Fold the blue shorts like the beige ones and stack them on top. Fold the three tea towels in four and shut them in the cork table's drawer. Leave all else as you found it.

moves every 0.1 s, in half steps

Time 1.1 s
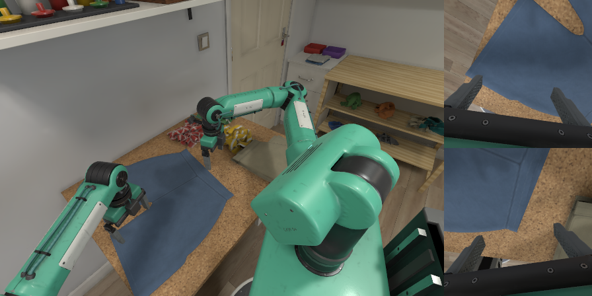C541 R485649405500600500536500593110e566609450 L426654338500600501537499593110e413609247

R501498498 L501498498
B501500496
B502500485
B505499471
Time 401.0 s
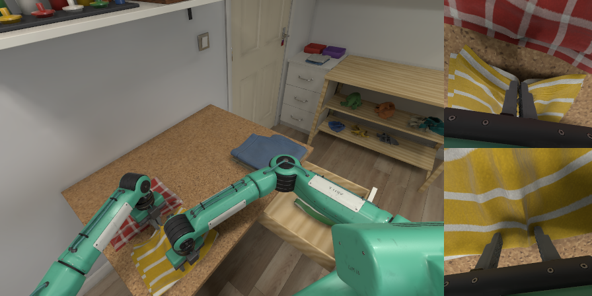C541 R464694324497600502572500569051e546635370 L433686353512599490563500578004e401634269

R503514503502500501490
hold
hold
hold
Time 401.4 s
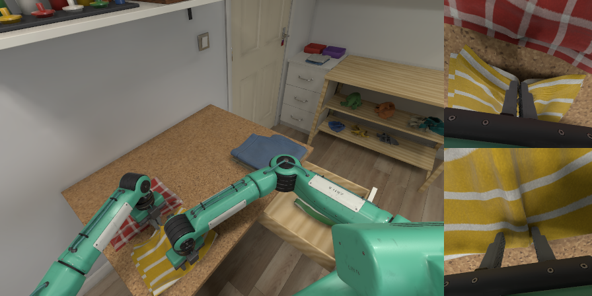C541 R464694325497600502572500569043e546635370 L433686353512599490563500578004e401634269

R504514501501500498490
hold
R504514501502500501497
hold
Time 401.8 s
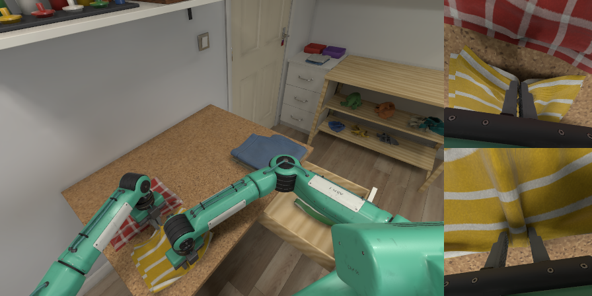C541 R464694324497600502572500569032e546635370 L433686353512599490563500578004e401634269

R504514501502500501490
hold
R504516501501500498490
hold
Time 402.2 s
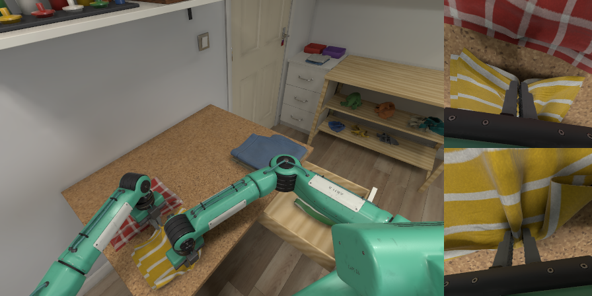C541 R464694325497600502572500569016e546635370 L433686353512599490563500578004e401634269

R504514501502500501496
R504514501502500501500
R504516501501500498493
R504516501501500498493
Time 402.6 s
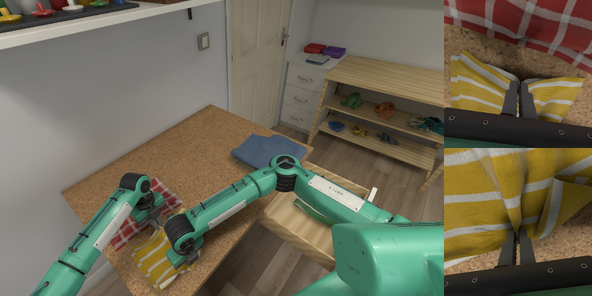C541 R464694325498600502573500569006e546635370 L433686353512599490563500578004e401634269

hold
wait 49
R504504499
R504494499502498501500 L502496501501502502500
R504480499 L502490501
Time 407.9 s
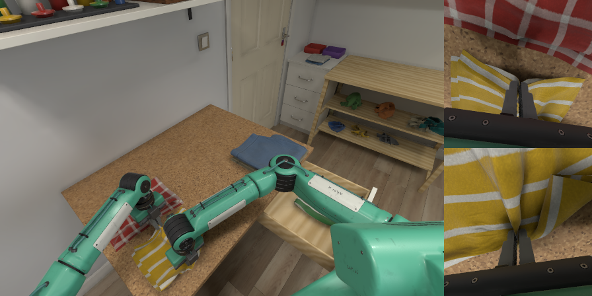C541 R464694325498600502573500569005e546635370 L433686353512599490563500578004e401634269

R505468497500498500500e498478499 L502486501503502503500
R503462497500498500495 L502484499
R503460497 L501484498503502505500
R503458497500498500500 L500478500503502505500
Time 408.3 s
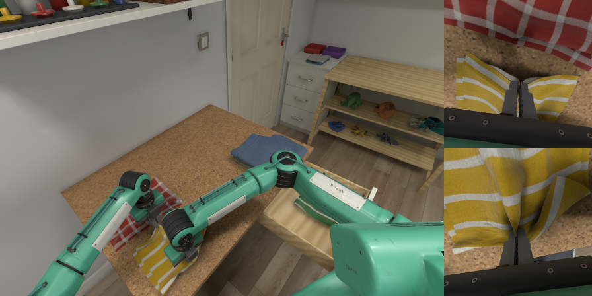C541 R464686324497600503571500570003e546630371 L433683353510599492564500577004e401633269

R504456499499498498500 L502474501503502505500
R502450499499496498500 L502464501505502505500
R503446497 L501454498505502505500
R503442497500498500500 L501444498505502505500
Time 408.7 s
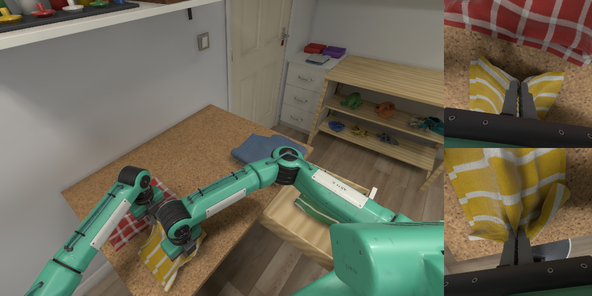C541 R464676324499600502570500572003e546626370 L433676353506600495565500576004e401631269

R504440499498498499500 L502438499505502505500
R504436499498496499500 L502430499505502505500e503468505
R504430499499496498500 L502424499505504505500
R503426497e499450489 L502416499505504505500
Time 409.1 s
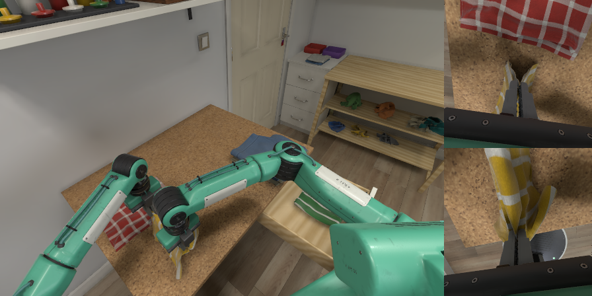C541 R464662324499600501568500573003e546619369 L433662353502600498567500574004e401624269

R503430497499498498500e504430486 L501418498503502505500
R502456499e504450491 L501446498
R502484499
hold
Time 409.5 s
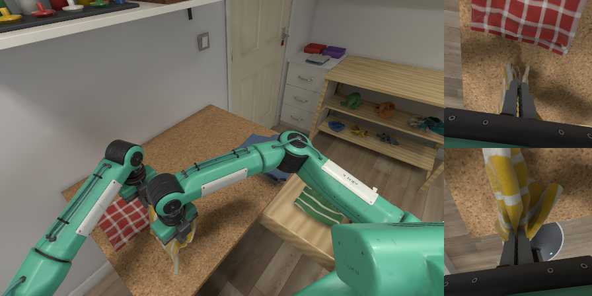C541 R464653324500600500568500574003e546609367 L433650353500600500567500574004e402620270

hold
hold
hold
hold
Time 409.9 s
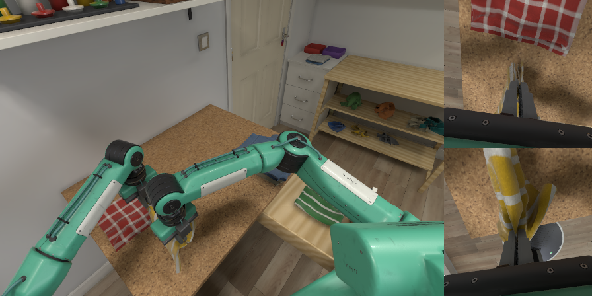C541 R464653324500600500568500574003e546609367 L433651353500600499567500574004e402620270

hold
hold
hold
hold
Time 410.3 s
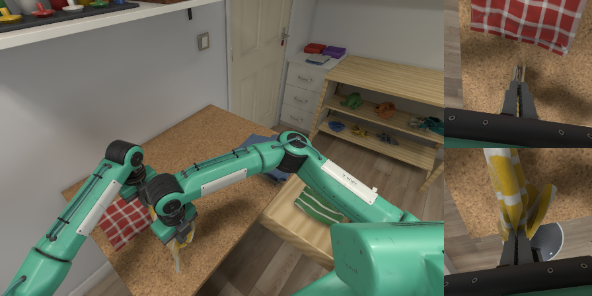C541 R464653324500600500568500574003e546609367 L433651353500600499567500574004e402620270

hold
hold
hold
hold
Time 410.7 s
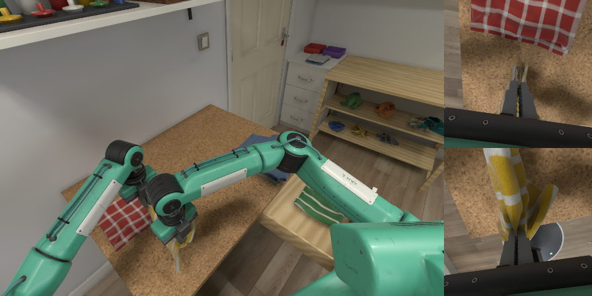C541 R464653324500600500568500574003e546609367 L433651353500600499567500574004e402620270

B500500496
B500500485
R504498499 B500500470
B500500454
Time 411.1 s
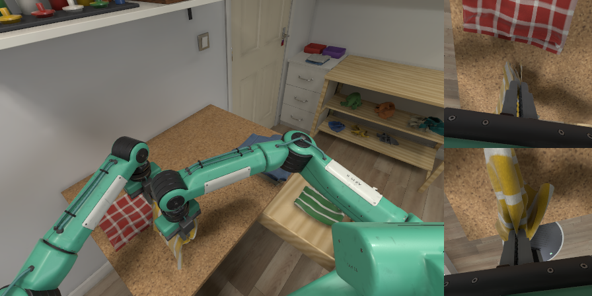C541 R467653328501600500571499571003e551609368 L437651358500600500571500571004e403620277

B500500442
B500500434
B500500431
B500500431
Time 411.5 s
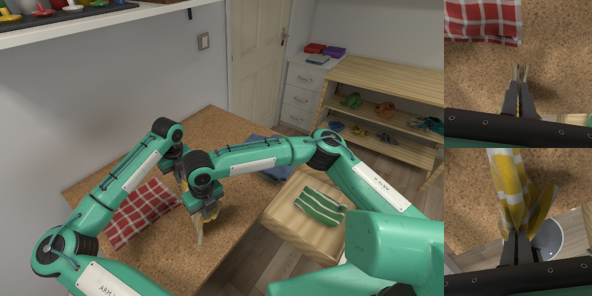C541 R483653345500600500583500556003e573609368 L459651380500600499583500556004e410620307

B500500436
B500500444
B500500457
B500500472
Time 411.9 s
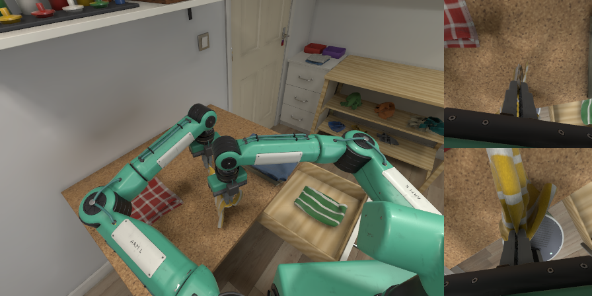C541 R498653356500600500590500543003e592609365 L480651395500600499590500543004e421620331

B500500488
hold
hold
hold
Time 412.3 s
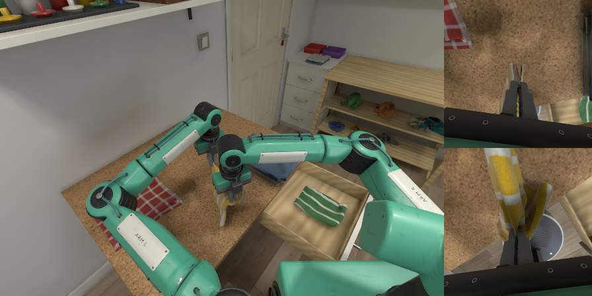C541 R501653358501600500592500540003e594609364 L484651397500600499592500540004e422620334

hold
hold
hold
hold
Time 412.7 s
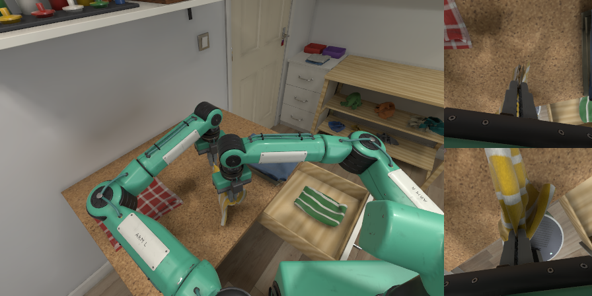C541 R501653358500600500592500540003e594609364 L485651397500600499592500540004e422620334

hold
hold
hold
hold
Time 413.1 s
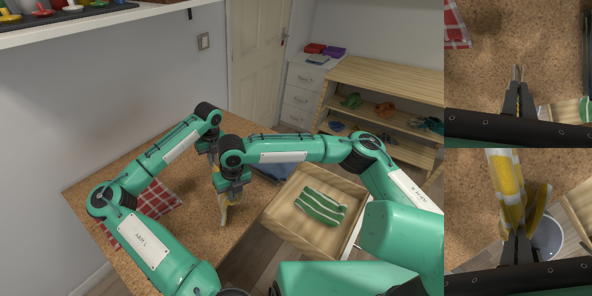C541 R501653358500600500592500540003e594609364 L484651397500600499592500540004e422620334

hold
hold
hold
hold
